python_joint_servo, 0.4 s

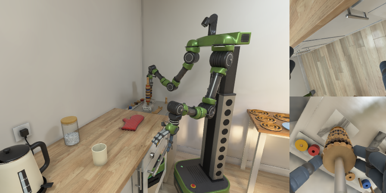R joints 52 27 101 -18 -92 -156, 398 -682 1096, 2 1 -100, -14 99 1, 45, tips 0 -31 145, 12 30 147, -12 31 147. L joints 26 14 99 0 -110 0, 583 463 983, 61 29 -74, -66 -32 -68, 126, tips 0 75 145, 12 -74 147, -12 -74 147. Torso joints 713. Base. Camera 826 1223 1513, -18 -94 -28, -98 19 -1
right.servo_j([0.916, 0.471, 1.770, -0.306, -1.610, -2.729])
right.gripper.move(0.045)
right.move_thumb(0.000, -0.031, 0.145)
right.move_index(0.012, 0.030, 0.147)
right.move_middle(-0.012, 0.031, 0.147)
left.servo_j([0.454, 0.241, 1.721, 0.004, -1.916, -0.002])
left.gripper.move(0.126)
left.move_thumb(0.000, 0.075, 0.145)
left.move_index(0.012, -0.074, 0.147)
left.move_middle(-0.012, -0.074, 0.147)
torso.move(0.713)
base.move(0.000, 0.000, 0.000)

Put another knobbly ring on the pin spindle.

right.servo_j([0.916, 0.459, 1.762, -0.306, -1.589, -2.723])
right.gripper.move(0.052)
right.move_thumb(0.000, -0.035, 0.145)
right.move_index(0.012, 0.035, 0.147)
right.move_middle(-0.012, 0.036, 0.147)
